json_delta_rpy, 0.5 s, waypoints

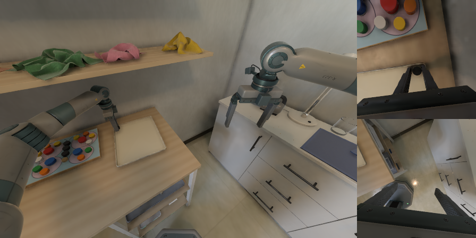R 515 -271 240, 0 0 -100, 0 -100 0, 128. L 709 426 20, -1 0 -100, 91 42 -1, 36. Base. Camera 141 1 585, 76 1 -65, 1 -100 0

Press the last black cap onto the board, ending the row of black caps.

{"right": {"position": {"x": 0.1, "y": -0.1, "z": -0.1}, "rotation": {"roll": -0.1, "pitch": 0.1, "yaw": 0.0}}, "left": {"position": {"x": 0.0, "y": 0.0, "z": -0.2}, "rotation": {"roll": 0.0, "pitch": -0.4, "yaw": 0.0}, "grip": 0.25}}
